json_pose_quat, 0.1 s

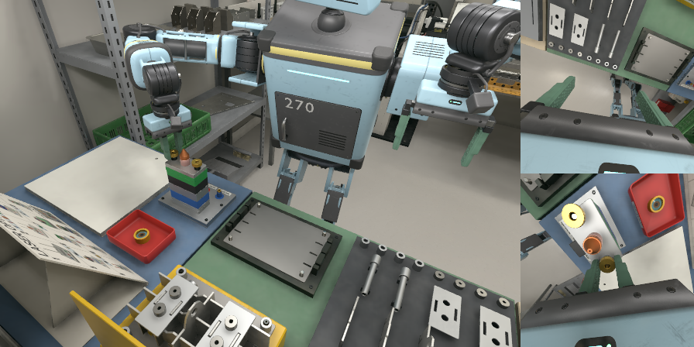R 401 -310 169, 0 0 -100, 92 -39 0, 26. L 371 290 342, 0 0 -100, 0 -100 0, 110. Base. Camera 950 191 648, -73 -31 -61, -42 91 3
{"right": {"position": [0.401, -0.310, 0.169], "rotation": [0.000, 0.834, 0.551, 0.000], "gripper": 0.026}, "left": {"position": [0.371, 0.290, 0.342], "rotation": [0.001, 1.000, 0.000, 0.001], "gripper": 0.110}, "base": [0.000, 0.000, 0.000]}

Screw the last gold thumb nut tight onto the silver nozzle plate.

{"right": {"position": [0.401, -0.311, 0.169], "rotation": [0.000, 0.839, 0.544, 0.000], "gripper": 0.036}}
